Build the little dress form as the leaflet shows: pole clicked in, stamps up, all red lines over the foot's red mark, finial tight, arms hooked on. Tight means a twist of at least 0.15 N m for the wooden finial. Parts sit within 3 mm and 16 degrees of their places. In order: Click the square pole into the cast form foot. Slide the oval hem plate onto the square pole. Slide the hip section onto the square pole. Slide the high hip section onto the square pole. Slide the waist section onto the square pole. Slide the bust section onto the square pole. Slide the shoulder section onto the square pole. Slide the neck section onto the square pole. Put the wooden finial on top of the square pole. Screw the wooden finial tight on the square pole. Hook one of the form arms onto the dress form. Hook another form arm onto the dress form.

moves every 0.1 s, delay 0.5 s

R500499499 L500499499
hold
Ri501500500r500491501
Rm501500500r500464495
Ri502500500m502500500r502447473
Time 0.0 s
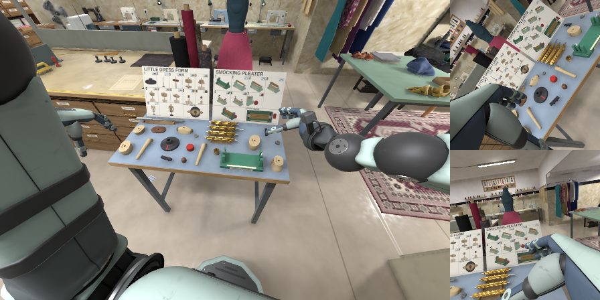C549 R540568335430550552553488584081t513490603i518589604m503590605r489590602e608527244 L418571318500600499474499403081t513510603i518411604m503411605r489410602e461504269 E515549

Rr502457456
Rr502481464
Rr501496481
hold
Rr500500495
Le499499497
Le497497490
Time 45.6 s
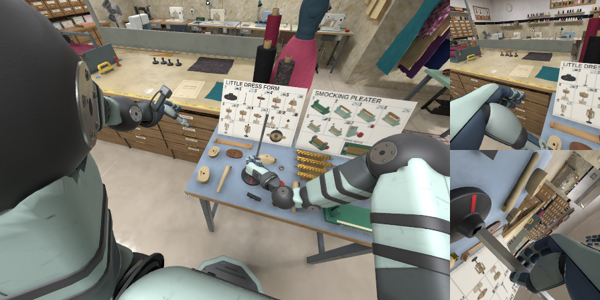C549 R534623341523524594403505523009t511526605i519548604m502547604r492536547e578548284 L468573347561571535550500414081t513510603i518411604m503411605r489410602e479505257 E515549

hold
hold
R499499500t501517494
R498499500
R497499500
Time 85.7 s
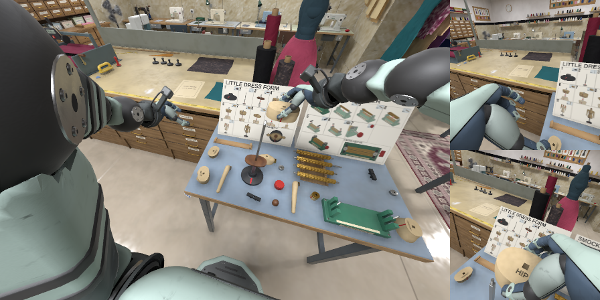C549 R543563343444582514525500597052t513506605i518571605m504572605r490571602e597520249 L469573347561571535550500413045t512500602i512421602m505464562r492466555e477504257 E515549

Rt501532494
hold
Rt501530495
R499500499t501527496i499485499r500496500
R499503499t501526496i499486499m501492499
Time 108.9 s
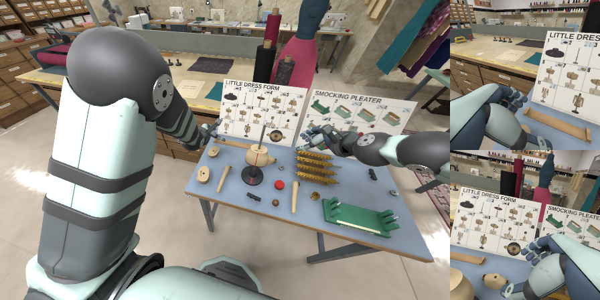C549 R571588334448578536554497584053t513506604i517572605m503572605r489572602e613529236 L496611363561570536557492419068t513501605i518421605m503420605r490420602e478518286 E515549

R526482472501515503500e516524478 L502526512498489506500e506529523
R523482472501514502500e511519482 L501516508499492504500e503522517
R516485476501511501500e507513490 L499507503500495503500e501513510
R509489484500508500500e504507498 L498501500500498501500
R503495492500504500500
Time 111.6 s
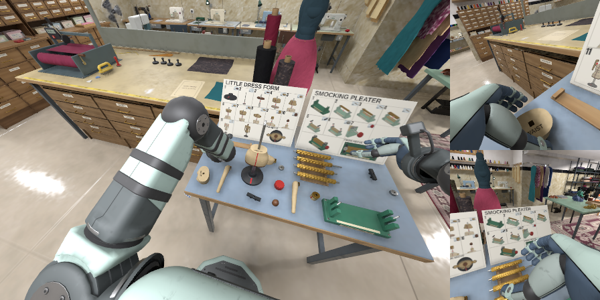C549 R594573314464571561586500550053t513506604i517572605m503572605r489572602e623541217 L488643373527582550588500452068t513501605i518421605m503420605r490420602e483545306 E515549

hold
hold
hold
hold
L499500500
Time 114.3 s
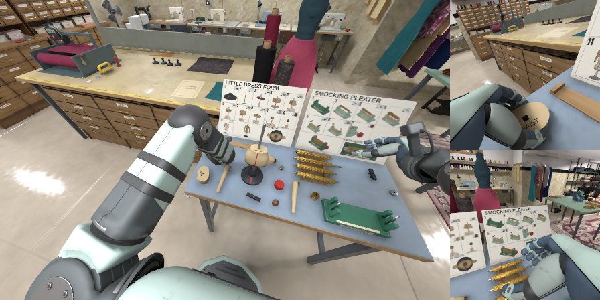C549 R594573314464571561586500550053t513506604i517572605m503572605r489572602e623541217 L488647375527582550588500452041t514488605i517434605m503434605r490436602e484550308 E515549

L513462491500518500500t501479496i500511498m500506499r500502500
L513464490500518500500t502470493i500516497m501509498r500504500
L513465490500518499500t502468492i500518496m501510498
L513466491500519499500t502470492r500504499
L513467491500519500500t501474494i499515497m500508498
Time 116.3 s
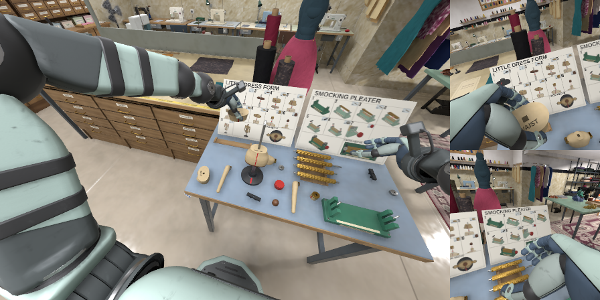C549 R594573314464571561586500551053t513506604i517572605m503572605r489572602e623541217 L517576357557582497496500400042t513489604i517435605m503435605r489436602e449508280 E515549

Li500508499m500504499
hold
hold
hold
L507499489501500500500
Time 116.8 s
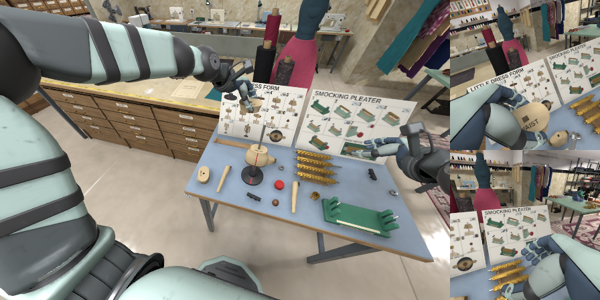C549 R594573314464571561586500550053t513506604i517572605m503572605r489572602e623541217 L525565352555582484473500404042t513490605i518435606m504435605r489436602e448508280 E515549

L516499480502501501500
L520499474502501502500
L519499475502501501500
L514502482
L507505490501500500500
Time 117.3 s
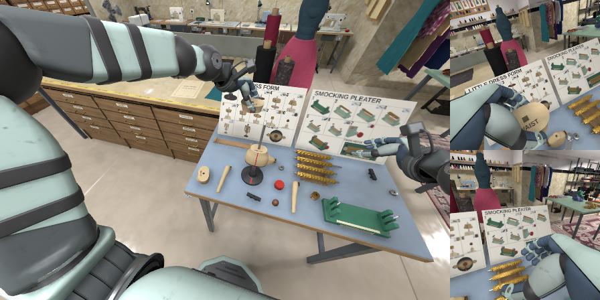C549 R594573314464571561586500551053t513506604i517572605m503572605r489572602e623541217 L526564352555582484473500404042t513490605i518435606m503435605r489436602e449508280 E515549

L502504496
hold
hold
hold
hold
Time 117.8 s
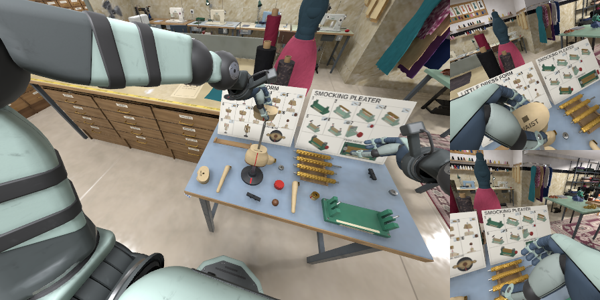C549 R594573314464571561586500551053t513506604i517572605m503572605r489572602e623541218 L535565341553584486471502404042t513490605i518435606m503435605r489436602e454505274 E515549

hold
L498501499
L498503499
L499505499
L499505499500500501500
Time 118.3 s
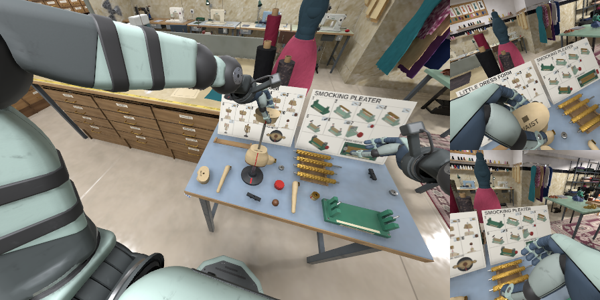C549 R594573314464571561586500551053t513506604i517572605m503572605r489572602e623541217 L536566341553584486472502404042t513490605i518435606m503435605r489436602e454505274 E515549

L499505499
L498505499
L498505499
L498505499
L499505499
L499505499
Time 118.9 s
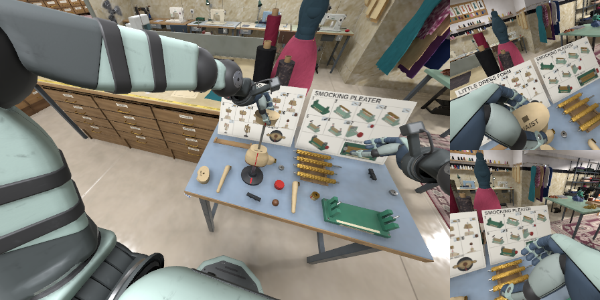C549 R594573314464571561586500551053t513506604i517572605m503572605r489572602e623541217 L536568340553584486471502404042t513490605i518435606m503435605r489436602e455506274 E515549

L499504499
hold
hold
hold
L498510499500501500500
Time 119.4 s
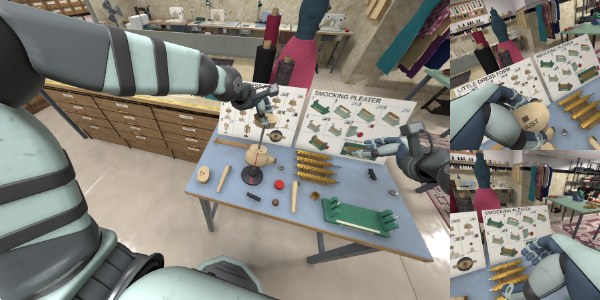C549 R594573314464571561586500551053t513506604i517572605m503572605r489572602e623541217 L536571340552584486471502404042t513490605i518435606m503435605r489436602e456506275 E515549

L498522499
L499532500i499509498r501503499
L499535500
L498534499
L498531499t500481497i500510498m500505499r501502500
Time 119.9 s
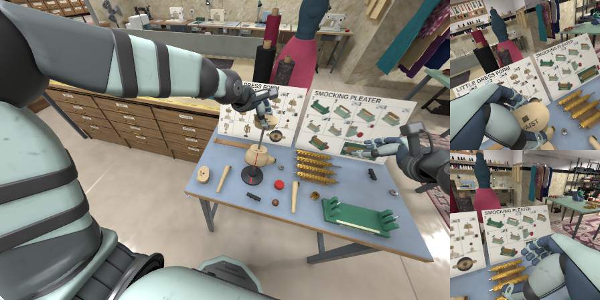C549 R594573314464571561586500551053t513506604i517572605m503572605r489572602e623541217 L536572340552584486471502404042t513490605i518435606m503435605r489436602e456506276 E515549

L498526499t500477496i500512498m500506499
L498521499t501474494i500514497m500507498r500503499
L498516499t501473494
L498512499t501474494
L498509499t500482497i499510498m500505499r500502500
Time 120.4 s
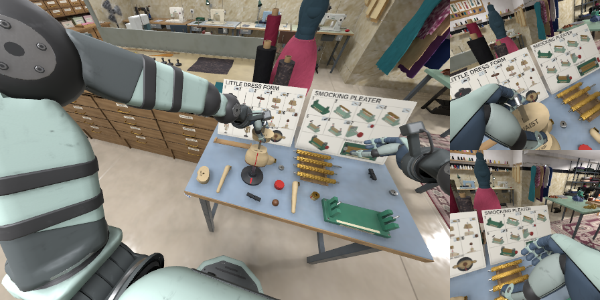C549 R594573314464571561586500550053t513506604i517572605m503572605r489572602e623541217 L536588340552584486471502404042t513490605i517435605m503435605r490436602e459510282 E515549

L498506500t500484497
Lt500484498i499510499
Li500509499
Lt500481497i500511498
Lt500477496i500512498m501506499
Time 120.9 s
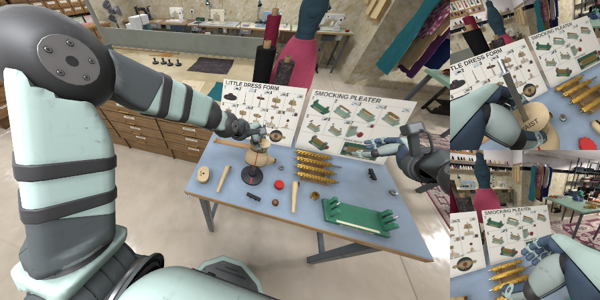C549 R594573314464571561586500550053t513506604i517572605m503572605r489572602e623541217 L536598340552584486470502404042t513489605i518435605m503435605r490436602e461514288 E515549

Lt500482497i500510498m501505499
Lt500494500i500503500m500502500r500501500
L499499499t500501500i500499500m499500500r500499500
Lm499499500
L499499499t500501500i500499500m500499500r500499500
Li500499500m500498500r500498500
Lt500503500i500497500m500497500r500496500
Lt500504500i500496500m500496500r500495500
Lt500503500i500496500m500496500r500496500
L497498499t499500500r500496500
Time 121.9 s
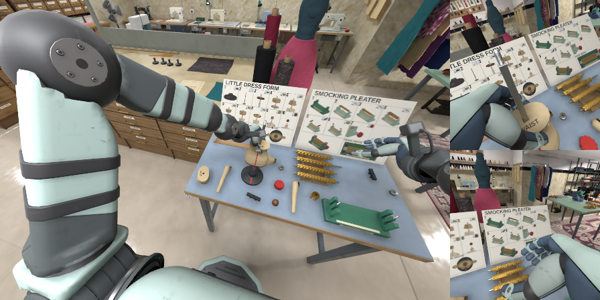C549 R594573314464571561586500551053t513506604i517572605m503572605r489572602e623541217 L536600340552584486471502404046t513492605i517433605m503433605r490435602e462514289 E515549

L491495501t499502500i500495500m500495500r500494500
L483491504t500505500i500492500m501492500r500491500
L472488506t500509500i500490500m501490500r500490500
L463487505500502500500t500508500i500492500m500492500r500491500
L458494502500508501500m500495500
L458502499500513501500
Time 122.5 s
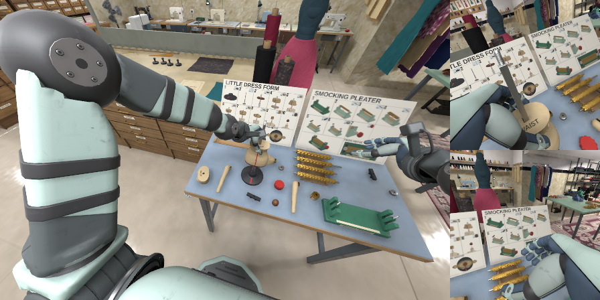C549 R594573314464571561586500551053t513506604i517572605m503572605r489572602e623541217 L536600340552584486471502404054t513495605i517429605m503429605r490429602e461514288 E515549

L461509496500516501500
L464512495501518501500
L465515495501518502500
L467517495501518502500
L468518495500518502500
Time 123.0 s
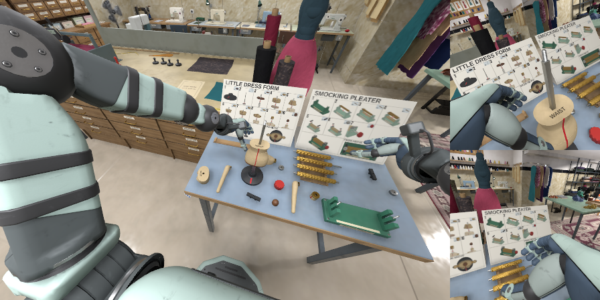C549 R594573314464571561586500551053t513506604i517572605m503572605r489572602e623541217 L521595343551584483466502406075t513504605i518417605m503417606r490416602e448513287 E515549

L469519495501517502500
L469520495501517501500
L470521495501518501500
L471521495501518502500
L473521495501517502500
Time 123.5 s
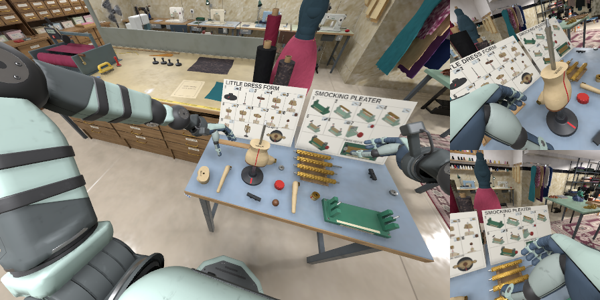C549 R595573314464571561586500551053t513506604i517572605m503572605r489572602e623541217 L503602340542586470439502421076t513505605i518417605m503417606r490416602e433519290 E515549

L474522495501517501500
L475523495501517501500
L476523496501518501500
L478522496501518501500
L482520496501517501500
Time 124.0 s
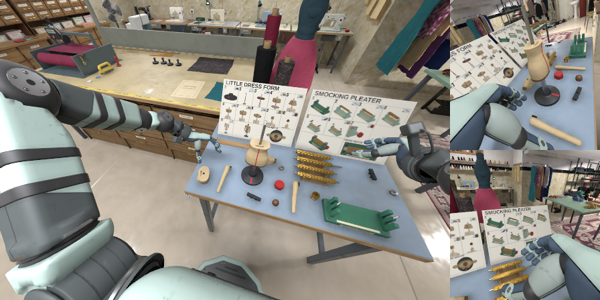C549 R595573314464571561586500551053t513506604i517572605m503572605r489572602e623541217 L485613337527587459415501447076t513505605i518417605m503417606r490416602e427528297 E515549

L486516496501515501500
L491510497501512501500
L495505498501509501500
L498502499501505500500
hold
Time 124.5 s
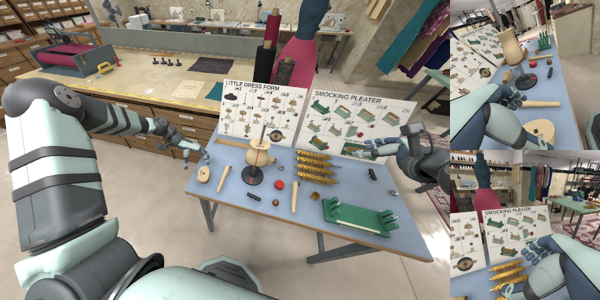C549 R595573314464571561586500551053t513506604i517572605m503572605r489572602e623541217 L473625335512588455403501476076t513505605i518417605m503417606r490416602e428538304 E515549

hold
hold
hold
hold
L501499498
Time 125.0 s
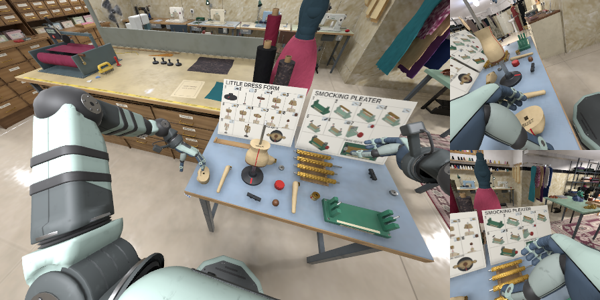C549 R594573314464571561586500551053t513506604i517572605m503572605r489572602e623541217 L469630334504589455400500493076t513505605i518417605m503417606r490416602e429541307 E515549

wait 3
L507507502500501500500
L514515505500502500500
L519520507500503500500
L519520507
L514521503500501500500
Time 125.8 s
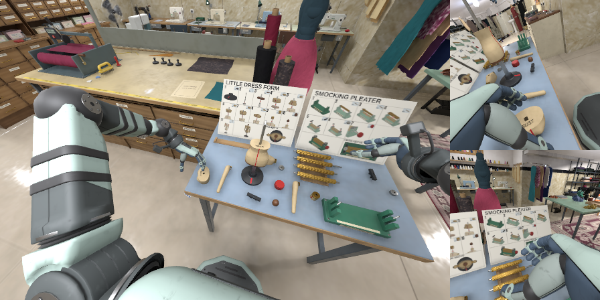C549 R595573314464571561586500551053t513506604i517572605m503572605r489572602e623541217 L469630334504589455400500493076t513505605i518417605m503417606r490416602e430541306 E515549

L508521499
L503518497
L501516497501500500500
L500512497
L499509497
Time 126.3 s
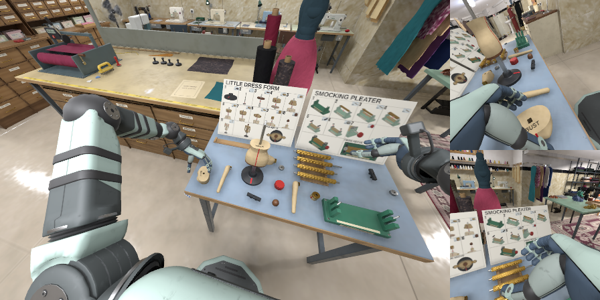C549 R595573314464571561586500550053t513506604i517572605m503572605r489572602e623541217 L476637337502589454400500496076t513505605i518417605m503417606r490416602e434548311 E515549

L499505498
hold
hold
hold
Lt500497500i500503500m500503500r500503500
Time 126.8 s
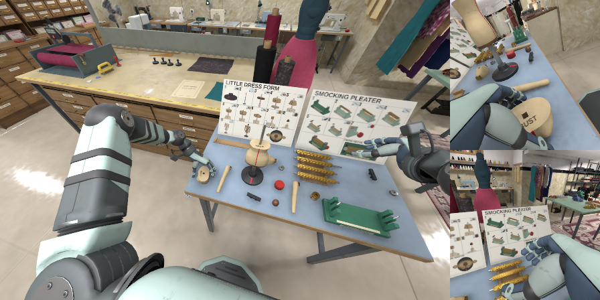C549 R594573314464571561586500551053t513506604i517572605m503572605r489572602e623541217 L478646336502589455400500496076t513505605i518417605m503417606r490416602e437554314 E515549

Lt500494500i500507500m500506500r500506500
Lt500491500i500509500m500509500r500509500
Lt500490500i500510500m500510500r500510500
Lt500490500i500509500m500511500r500511500
Lt500497500i500504500m500505500r500505500
Lt500494500m500501499r499503500
Lt501478498i500510499m500504499r500501500
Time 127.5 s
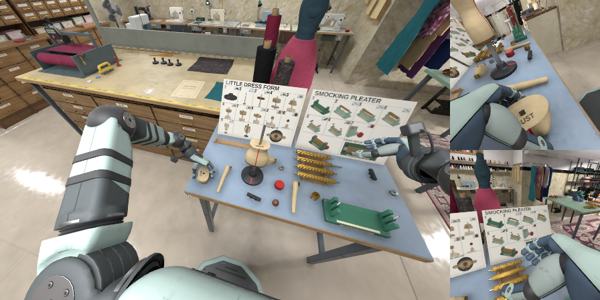C549 R594573314464571561586500551053t513506604i517572605m503572605r489572602e623541217 L478648336502589455400500496067t513500605i518422606m503421606r490420602e437555314 E515549

Lt502464493i500517498m500508498r500503500
Lt502463491i500520497m500510498r500504500
Lt502464490i499524496m500514498r500505499
Lt502464490m500515497
L500494499t502466491m501514498
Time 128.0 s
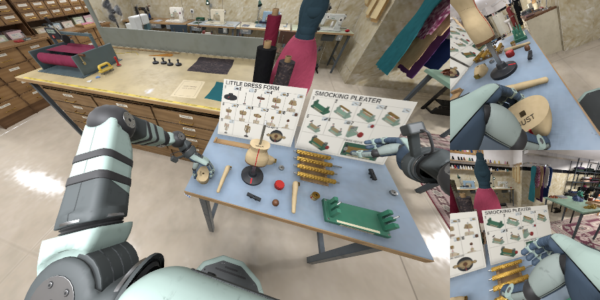C549 R594573314464571561586500551053t513506604i517572605m503572605r489572602e623541217 L478648336502589455400500496055t513496605i517429605m503428606r490429602e437555314 E515549

L500485499t501468492i500521497m501512498
L501474504500499500500t501472494i500518497m501511498
L502465512500498500500t500476495i500516498m500510498r500503500
L503461521501494500500t500478497i500515499m500509499
L505461529501489500500t500479497i500513499m500508499r500502500
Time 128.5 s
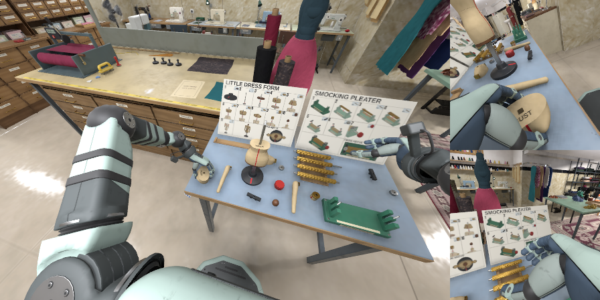C549 R594573314464571561586500551053t513506604i517572605m503572605r489572602e623541217 L478648336502589455400500496049t513491605i517429605m503429605r490430602e437555314 E515549

L507464531501485500500t500480497m501507499
L508465531501483500500t500479497
L509466529502482500500t500476496i500515498m501508499
L510466527502482500500t500473495i500517497m500509498r501503500
L512466523502482500500t500472495m500510498
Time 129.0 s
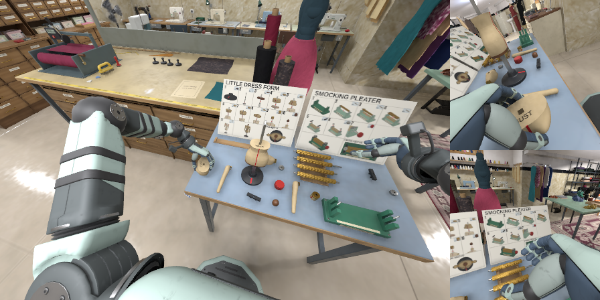C549 R594573314464571561586500551053t513506604i517572605m503572605r489572602e623541217 L479632343504590456401500490050t513492604i517429605m503429605r489430602e434547311 E515549

L514467519502482500500i499517498
L516467515502482500500t501473495i499516498m500509498
L518467511501482499500t501474496i499515498m500509499
L520466506501481499500
L522466502501481499500t501476496
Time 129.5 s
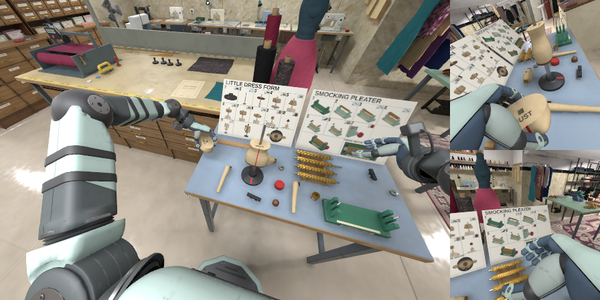C549 R594573314464571561586500550053t513506604i517572605m503572605r489572602e623541217 L484616358516590460407500463050t513492604i518430605m504429605r489430602e432543308 E515549

L525465498501482499500m501508498
L527465494500483499500i500514499
L528465490500483499500r500502500
L530465486500483499500m500508499
L531465482499484499500t501475496i499515498m500509499
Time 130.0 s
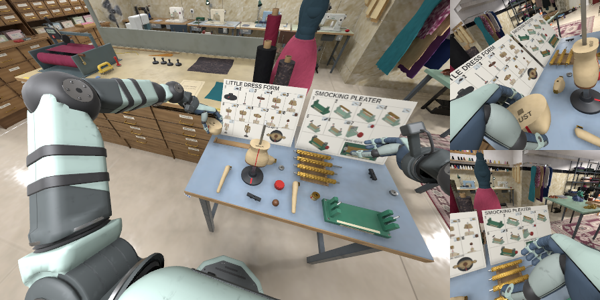C549 R594573314464571561586500550053t513506604i517572605m503572605r489572602e623541217 L494598366529591471427501432050t512492604i517430605m503429605r490430602e436529301 E515549

L532464479499485498500
L531465477498486498500
L528467476498489499500
L523475478498492499500
L515486482
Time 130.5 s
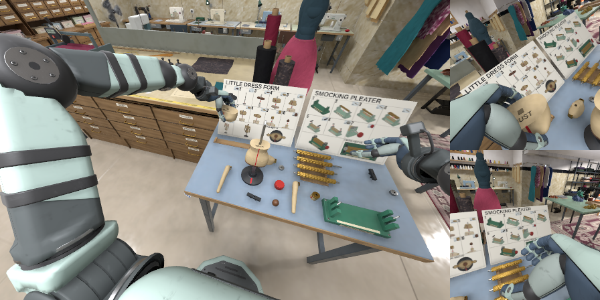C549 R594573314464571561586500551053t513506604i517572605m503572605r489572602e623541217 L508582364537591480449502414050t512492604i518430605m504429605r490430602e441518292 E515549

L507496489
L502499495
hold
hold
hold
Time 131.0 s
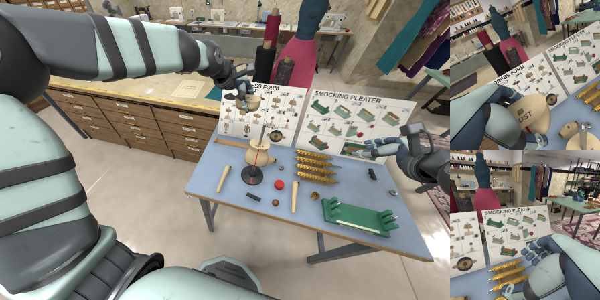C549 R594573314464571561586500550053t513506604i517572605m503572605r489572602e623541217 L524565353543589487470500405050t512492604i517430605m503429605r490430602e450508280 E515549

hold
L498499499
L497499499
hold
hold
hold
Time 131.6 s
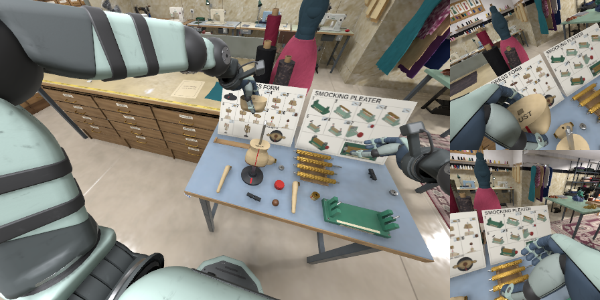C549 R594573314464571561586500551053t513506604i517572605m503572605r489572602e623541217 L526564350543589487471500404050t512492604i517430605m503429605r490430602e451507278 E515549

L503500493503499500500
L509501487506498499500
L514501481507497499500
L516501478506497499500
L516502479505498500500
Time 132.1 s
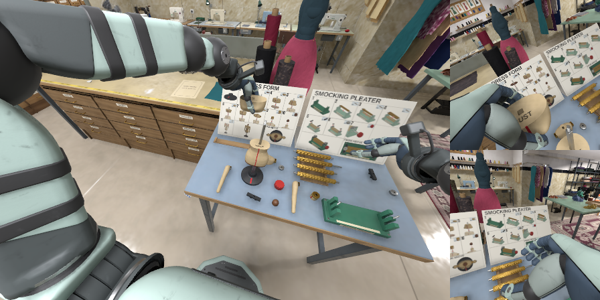C549 R594573314464571561586500551053t513506604i517572605m503572605r489572602e623541217 L526564350543589487470500404050t512492604i517430605m503429605r490430602e451507278 E515549

L513502484504499500500
L508504490502499499500
L503506494
hold
hold
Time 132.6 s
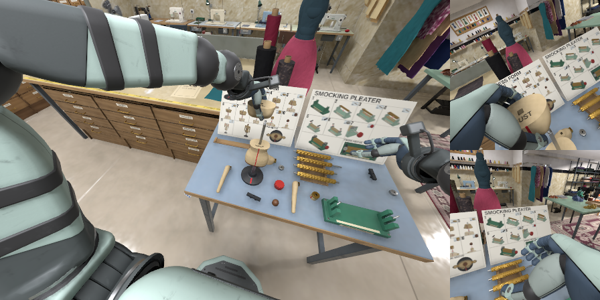C549 R594573314464571561586500551053t513506604i517572605m503572605r489572602e623541217 L532565343544590497474509404050t512492604i517430605m503429605r490430602e454505272 E515549

L499499499
hold
L499500499
L498502499
L498504499t502475496i500515498r500503500
